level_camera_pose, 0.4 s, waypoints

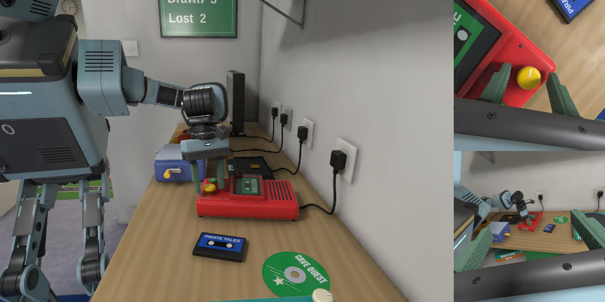R -593 -58 342, 95 7 32, 32 -8 -94, 110. L -43 294 576, 10 97 -23, -92 0 -40, 51. Camera 366, 0 33 94, 100 0 0
R352485336595507532532492406110 L489574394510597477408500460051

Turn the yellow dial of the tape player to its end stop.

L489571394511597477408501460055
